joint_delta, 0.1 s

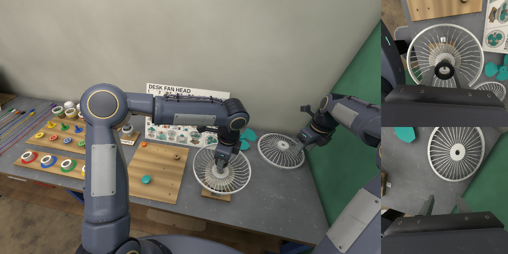R joints 1 34 -15 74 -12 68 -39, 537 -348 172, 0 0 -100, 49 -87 0, 52. L joints -6 47 51 92 -48 80 149, 410 -32 191, -1 1 -100, 98 -20 -1, 47. Torso joints 516. Base. Camera 53 14 712, 69 14 -71, 19 -98 0

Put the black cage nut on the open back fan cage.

L500519478521482458518490 B500500500
